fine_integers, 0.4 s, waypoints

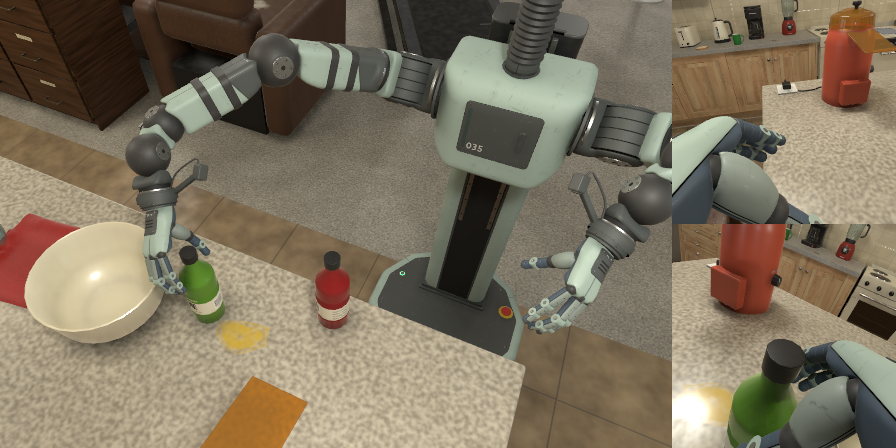R 613 -390 129, -5 52 -86, 100 9 0, 71, tips 13 -2 104, 18 81 105, 3 82 105, -10 82 102. L 469 127 200, 18 -66 -73, -97 -26 0, 81, tips 13 11 103, 18 -87 105, 3 -90 105, -11 -90 102. Camera 948 43 825, -58 -28 -76, -43 90 0
61274,-39044,12865,-18154,-19919,-5101,7099,1281,-249,10435,1761,8051,10531,339,8170,10521,-1043,8158,10219,46896,12671,19956,20359,-15622,8122,8060,1289,1062,10322,1801,-8743,10483,318,-8962,10538,-1089,-8997,10202

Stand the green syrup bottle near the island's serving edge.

61158,-37924,10670,-18078,-20028,-5063,5521,1281,667,10434,1758,7256,10531,342,7374,10520,-1041,7363,10216,46888,12654,19963,20211,-15767,8117,7992,1275,1009,10359,1802,-8930,10467,324,-8955,10532,-1081,-8934,10203
